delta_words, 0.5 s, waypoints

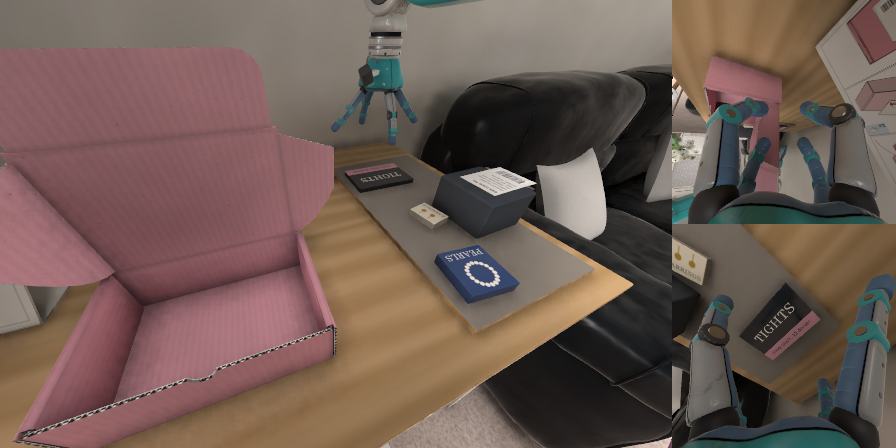R 88 151 515, 0 100 0, -32 0 95, 126, tips 0 -73 123, 94 0 110, 0 72 123, -95 0 109. L -370 130 81, 43 76 49, -89 45 8, 50, tips 0 32 123, 31 0 123, 0 -32 123, -32 0 123. Base. Head -26 39. Camera 1036, 0 63 77, 100 0 0

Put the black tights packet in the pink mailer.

R right 9 down 32 away 7 tipaway 0 close 21t500514504i500500499m500479505r501500501 L right 0 open 1t500500500i501500500m500500500r500500500 B500500500
